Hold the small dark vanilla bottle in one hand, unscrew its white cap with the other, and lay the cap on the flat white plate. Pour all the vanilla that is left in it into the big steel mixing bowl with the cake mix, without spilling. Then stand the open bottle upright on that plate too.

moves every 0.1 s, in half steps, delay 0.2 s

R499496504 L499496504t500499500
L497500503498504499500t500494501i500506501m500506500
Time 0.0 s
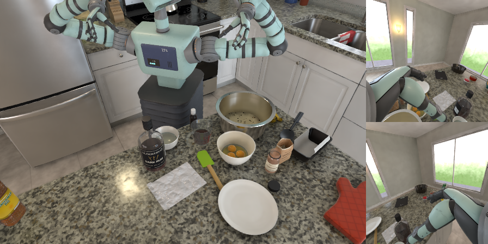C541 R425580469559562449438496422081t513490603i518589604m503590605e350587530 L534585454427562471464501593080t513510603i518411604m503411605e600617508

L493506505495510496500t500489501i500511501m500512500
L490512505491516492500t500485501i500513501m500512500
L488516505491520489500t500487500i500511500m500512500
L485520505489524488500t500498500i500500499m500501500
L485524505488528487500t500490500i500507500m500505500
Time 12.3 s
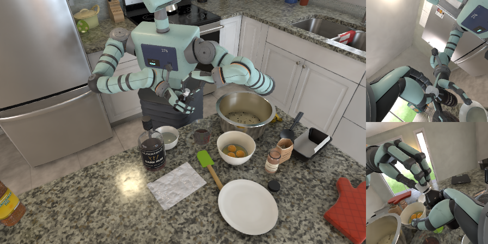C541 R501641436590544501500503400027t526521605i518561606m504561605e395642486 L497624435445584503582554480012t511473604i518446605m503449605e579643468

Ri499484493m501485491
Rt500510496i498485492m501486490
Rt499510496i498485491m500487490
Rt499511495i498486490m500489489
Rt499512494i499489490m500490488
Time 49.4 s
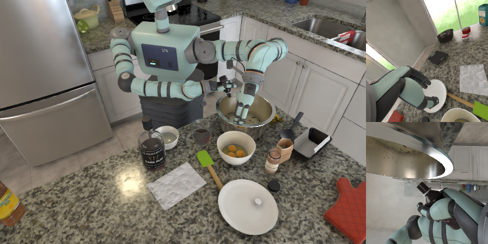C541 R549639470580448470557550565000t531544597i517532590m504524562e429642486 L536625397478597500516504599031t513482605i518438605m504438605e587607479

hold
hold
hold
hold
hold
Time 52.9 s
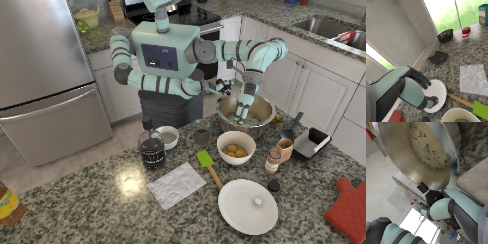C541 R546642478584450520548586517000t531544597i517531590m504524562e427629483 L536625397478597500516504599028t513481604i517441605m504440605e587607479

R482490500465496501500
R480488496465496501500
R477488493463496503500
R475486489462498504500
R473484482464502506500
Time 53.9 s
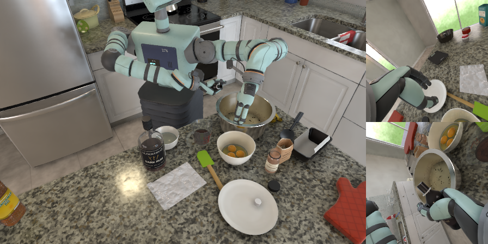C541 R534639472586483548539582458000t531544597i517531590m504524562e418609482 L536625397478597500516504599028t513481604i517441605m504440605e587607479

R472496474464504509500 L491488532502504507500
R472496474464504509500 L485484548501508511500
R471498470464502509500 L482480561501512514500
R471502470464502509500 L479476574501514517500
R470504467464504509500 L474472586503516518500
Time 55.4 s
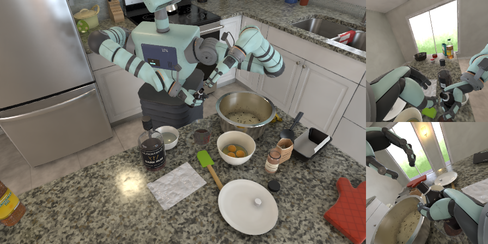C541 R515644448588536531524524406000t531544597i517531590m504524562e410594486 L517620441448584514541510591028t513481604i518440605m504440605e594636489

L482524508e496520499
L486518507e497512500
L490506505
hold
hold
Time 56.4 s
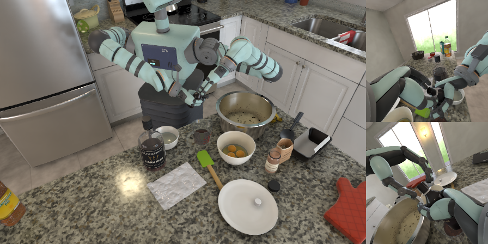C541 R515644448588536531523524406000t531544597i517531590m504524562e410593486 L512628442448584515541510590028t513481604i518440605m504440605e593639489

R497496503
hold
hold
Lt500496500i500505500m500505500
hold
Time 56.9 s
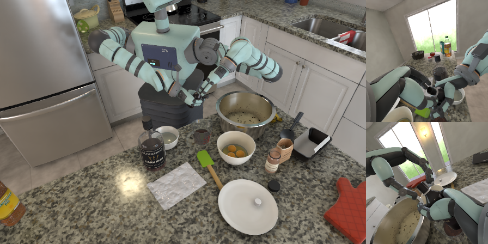C541 R515644448588536531523524406000t531544597i517531590m504524562e410593486 L512629442448584515541510590028t513481604i518440605m503440605e593639489

Lt500496500i500505500m500505500
Lt500496500i500505500m500505500
Li500505500m500505500
Lt500497500i500505500m500505500
Lt500496500i500505500m500505500
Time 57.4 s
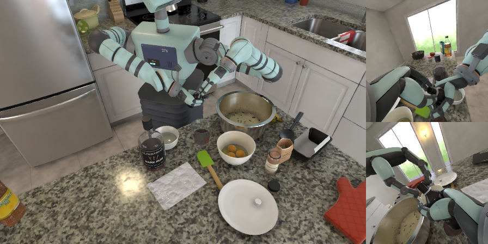C541 R515644448588536531523524406000t531544597i517531590m504524562e410593486 L512629442448584515541510590016t513476604i518447605m504447605e593639489

Lt500496500i500500499m500505500
Lt500501500i500500499m500505500
Lm500505500
Lt500496499i500504499m500500499
Lt501490497i500507498m500501498
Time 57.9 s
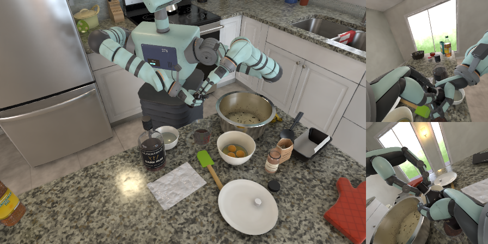C541 R515644448588536531523524406000t531544597i517531590m504524562e410593486 L512629442448584515541510590010t513474605i518448605m503454606e593639489

hold
Lt501490497i499507498m500503498
Lm500503499
Li499508498
Lm500501500
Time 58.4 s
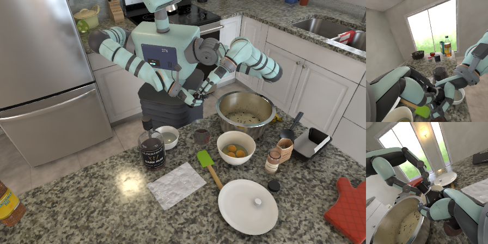C541 R515644448588536531523524406000t531544597i517531590m504524562e410593486 L512629442448584515541510590007t513472604i518449605m503455604e593640489

hold
hold
hold
hold
hold
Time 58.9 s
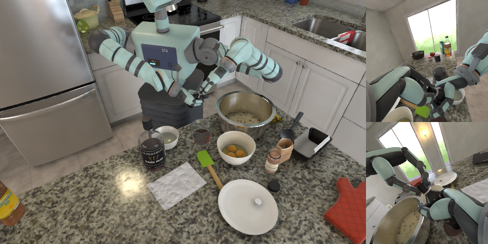C541 R515644448588536531523524406000t531544597i517531590m504524562e410593486 L512629442448584515541510590007t512472604i517450605m503455604e593640489

hold
hold
hold
hold
hold
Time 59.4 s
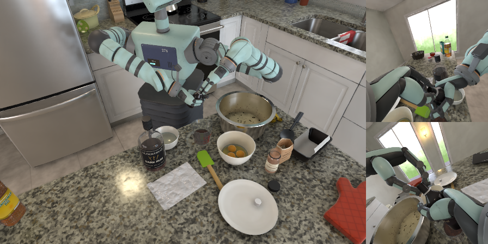C541 R515644448588536531523524406000t531544597i517531590m504524562e410593486 L512629442448584515541510590007t512472604i517450605m503455604e593640489

hold
hold
hold
hold
hold
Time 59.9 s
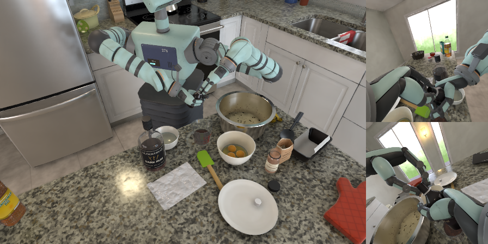C541 R515644448588536531523524406000t531544597i517531590m504524562e410593486 L512629442448584515541510590007t512472604i517450605m503455604e593640489

hold
hold
hold
hold
Li500509497m500500501
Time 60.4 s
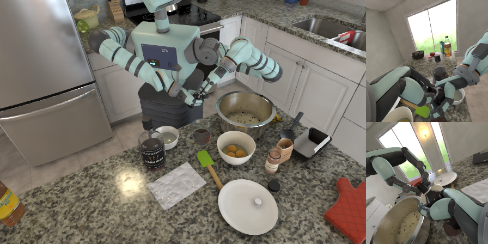C541 R515644448588536531523524406000t531544597i517531590m504524562e410593486 L512629442448584515541510590007t512472604i517450605m503455604e593640489

hold
hold
hold
hold
hold
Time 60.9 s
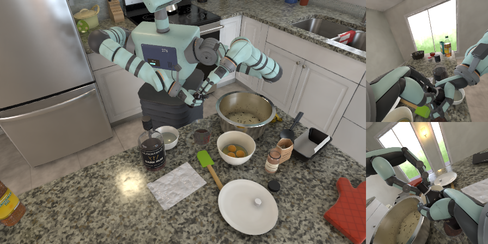C541 R515644448588536531523524406000t531544597i517531590m504524562e410593486 L512629442448584515541510591007t512472604i518450605m503455606e593640489

hold
hold
hold
hold
hold
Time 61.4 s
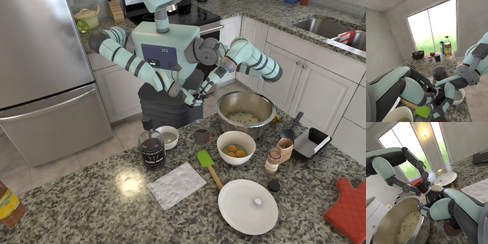C541 R515644448588536531523524406000t531544597i517531590m504524562e410593486 L512629442448584515541510591007t512472604i518450605m503455606e593639489

hold
Lt503491498m501501499
Rt497501501i500502504m500499502
Rt490479506i502514509m500503511
Rt489477506i501514509m500505513
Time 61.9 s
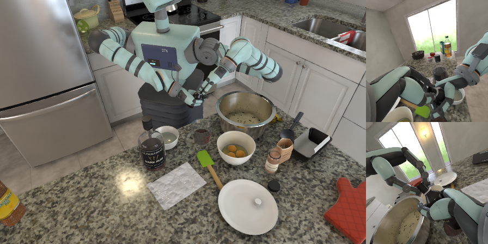C541 R515644448588536531523524406000t531544598i517532590m504524563e410593486 L512629442448584515541510591007t513472604i518450605m504455605e593639489

Rt491469505i501516508m500506513
Rt500467501i501517506m500508512
Rt502472500i500517505m500509512
Rt499479499i500518503m500510512 Lm500499500
Rt496487498i500518501m500512510
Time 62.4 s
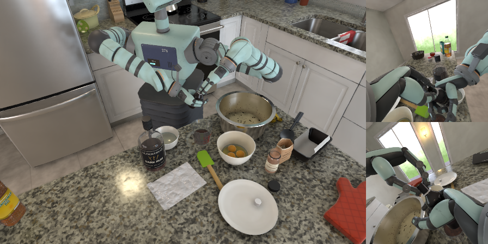C541 R515644448588536531523524406025t522506605i518555603m504532582e410593486 L512629442448584515541510590007t514472604i518450605m504455605e593639489

Rt495494499i500518500m500513510
Ri500514499m500514508
Ri500510499m500515507
Rt499500500i500508499m500516506
Rm500517505
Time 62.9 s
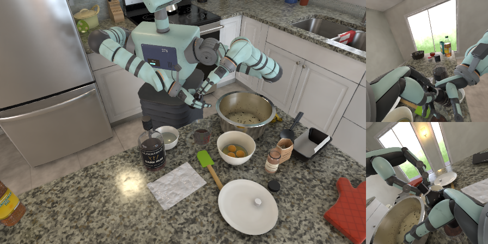C541 R515644448588536531523524406064t518489603i518581605m504551598e410593486 L512629442448584515541510590008t514472604i518450605m504454605e593639489

Ri500505499m500517503
Rt495504501i500499501m499521502
hold
hold
hold
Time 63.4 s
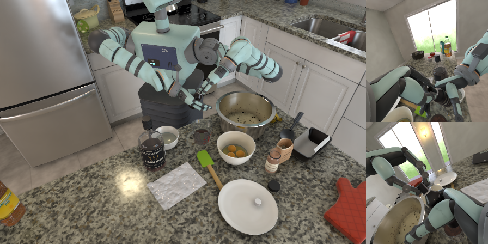C541 R515644448588536531523524406080t515491604i518587604m504580605e410593486 L512629442448584515541510590008t514472604i518450605m504454605e593639489

hold
hold
R494494500
R483490496
R470486492
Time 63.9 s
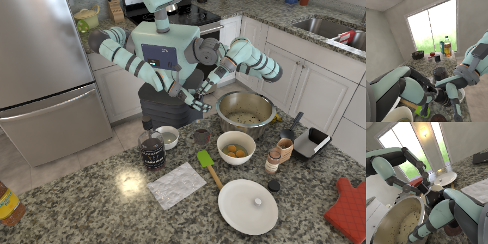C541 R515644448588536531523524406080t512493604i518586605m503585605e410593486 L512629442448584515541510590008t514472604i518450605m504454605e593639489

R457480489
R446476486
R441472483
R441472483
R449476486
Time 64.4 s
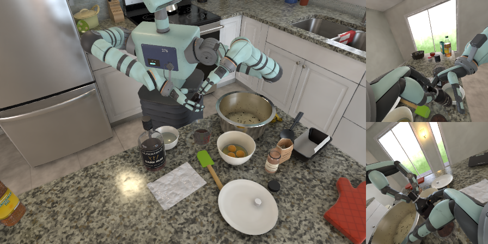C541 R504639444588536531523524406080t512493604i518586605m503585605e398595487 L511629442448584515541510590008t513472604i518450605m504454605e593639489

R459480489 L504496495
R468484491 L510496479500498497500
R478488495 L513496461499496492500
R490492499 L517494443499494489500
R496496502 L523492427498492487500t501489496i499510496m500501500
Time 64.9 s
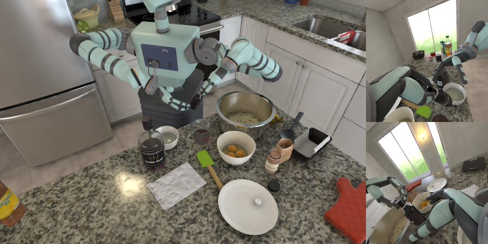C541 R493635440588536531523524406080t512493604i518586605m503585605e389597489 L513629439449585515541509591008t514472604i518450605m504454605e593637488

L529492414497492485500t501487496i499511496
L530494407499490483500t502486495i499512495e486446467
L531494405499490483500e480450462
L532492404496490483500i498512495
L533492402496488483500t503487496
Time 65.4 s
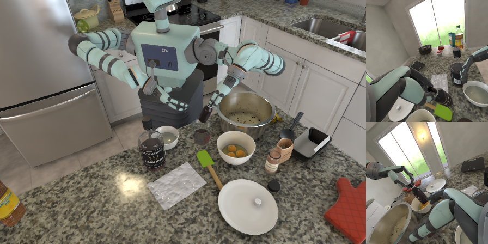C541 R492634440588536531523524406080t512493604i518586605m503585605e388597489 L521628415460591512535503593007t513472604i519450605m504455605e589623479

L535488401494488482500e458488441
L532490401494490482500
L529492401497490482500
L529494401497488482500
L529496401494488482500
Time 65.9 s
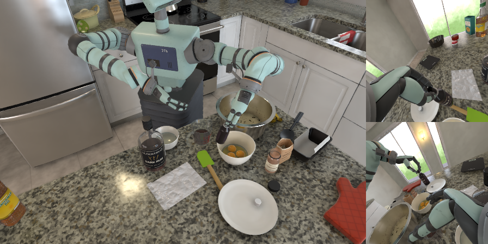C541 R492634440588536531523524406080t512493604i518586605m503585605e388597489 L531627387474596507527500596007t513472604i517450605m504455605e577619463

L528502403494490482500
L526524414497492482500
L520552430497492485500
L513572451496494489500
L506584474
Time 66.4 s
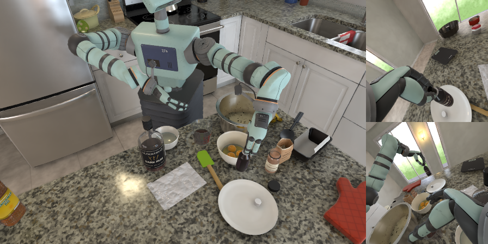C541 R492634440588536531523524406080t512493604i518586605m503585605e388597489 L540631361489599505519497598007t513472604i517450605m504455605e556618447

L502582491497498497500
L500574500t501489497i500511496
L498564506498500499500t501491497i500509496
L496554505m500499500
L496542505i499509497
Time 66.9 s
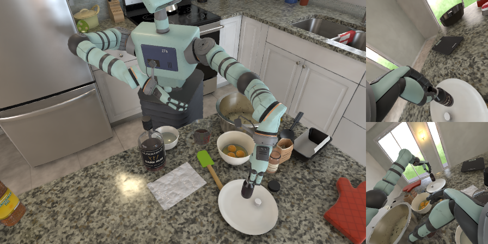C541 R492634440588536531523524406080t512493604i518586605m503585605e388597489 L542654355492600503516498599007t513472604i518450605m504455605e557629448

L496532505
L499520504
hold
hold
hold
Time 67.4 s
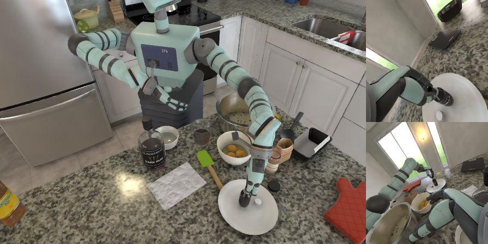C541 R492634440588536531523524406080t512493604i518586605m503585605e388597489 L541664355492600503516498599007t513472604i517449605m504454605e558633449

hold
hold
hold
L498494506
hold
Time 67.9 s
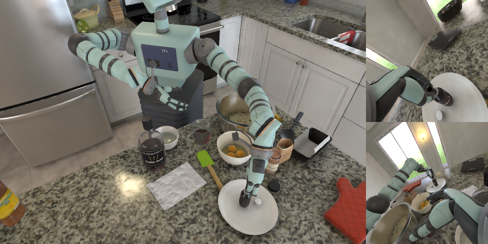C541 R492634440588536531523524406080t512493604i518586605m503585605e388597489 L542664355493600503516498599007t513472604i517449605m504454605e558633449

hold
hold
hold
hold
hold
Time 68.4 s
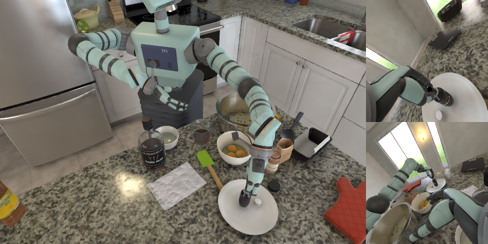C541 R492634440588536531523524406080t512493604i518586605m503585605e388597489 L541664356493600503516498599007t513472604i517449605m504454605e558633449

hold
hold
hold
hold
L499498504
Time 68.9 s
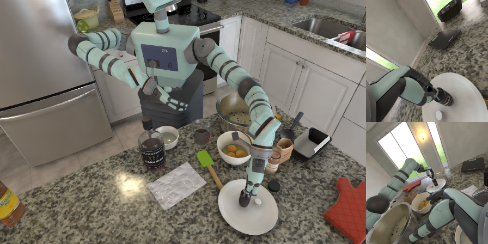C541 R492634440588536531523524406080t512493604i518586605m503585605e388597489 L541664356492600503516498599007t513472604i517449605m504454605e558633449

L499502504
L499504504
L497506503t501492498m500501500
L497506503
L499506504
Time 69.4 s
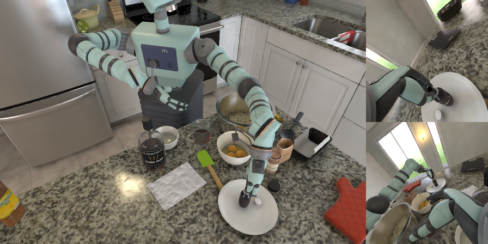C541 R492634440588536531523524406080t512493604i518586605m503585605e388597489 L541665356493600503516498599007t513472604i517449605m504454605e558634449

L499504504
L499502504
Lt501489497i500510496
Lt501488496i500511496
Lt501486496i500512496m500501500
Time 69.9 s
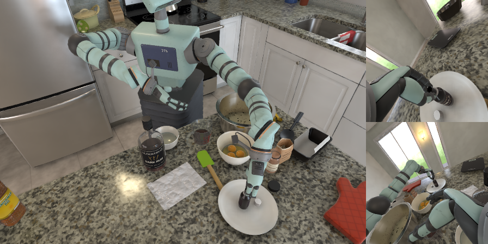C541 R492634440588536531523524406080t512493604i518586605m503585605e388597489 L541667356492600503516498599007t513472604i517450605m504455605e558634449

Li499511496
Lt502487496
L503500503
L507500501
L507502501
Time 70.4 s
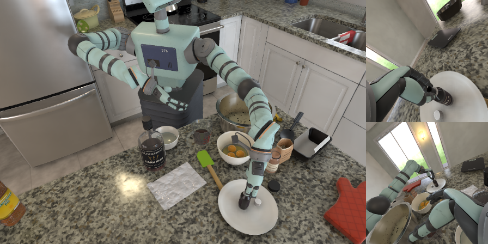C541 R492634440588536531523524406080t512493604i518586605m503585605e388597489 L542667355492600503516498599006t511471604i518450605m504455605e558634449

L506500500
Lt504487495
hold
L499500504
hold
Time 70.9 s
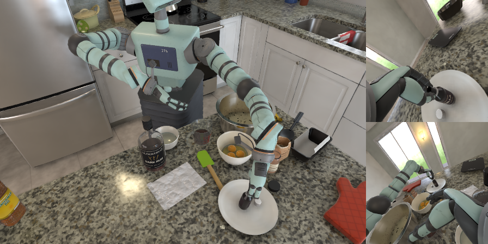C541 R492634440588536531523524406080t512493604i518586605m503585605e388597489 L543667355492600503516498599006t512472604i518450605m504455605e557634448

L499496504
hold
hold
hold
L499496504
